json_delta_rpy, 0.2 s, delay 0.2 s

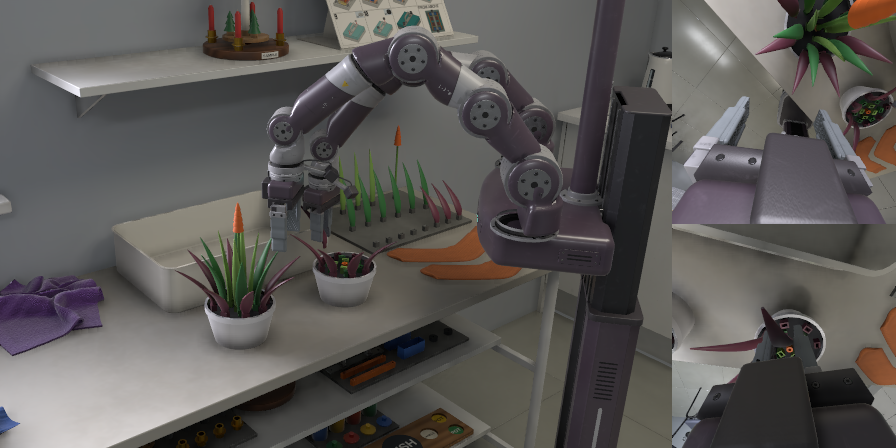R 522 -79 153, 2 -1 -100, -30 -96 0, 28. L 523 238 283, 0 0 -100, 0 -100 0, 94. Base. Camera 143 1649 922, 18 -90 -39, -98 -20 2

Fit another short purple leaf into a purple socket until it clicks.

{"right": {"position": {"x": 0.2, "y": -0.3, "z": -3.2}, "grip": 0.00}}
